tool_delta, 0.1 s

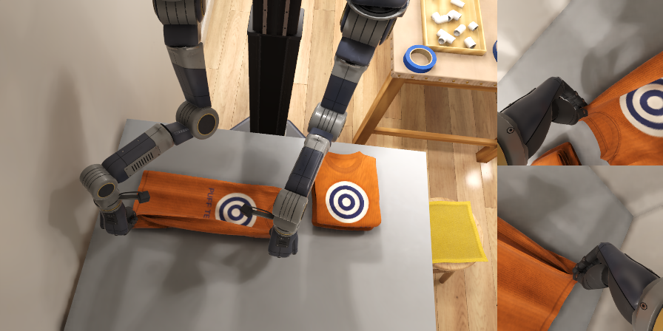R -357 1054 276, 5 92 38, -12 39 -91, 0, tips 16 40 124, 22 52 126, 3 47 125, -13 47 122, -28 49 110. L 67 1053 219, 5 92 39, 13 -39 91, 0, tips 15 -37 125, 22 -50 126, 5 -52 127, -13 -47 122, -28 -49 109. Base. Camera 1890, -1 92 39, 100 1 0

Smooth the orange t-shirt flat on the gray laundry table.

R500511508502500500501t506544472i495471484m502489493r500500500l500500500 L500489508498500500500t507452472i496528485m501516491r500499500l500500500 B500500500
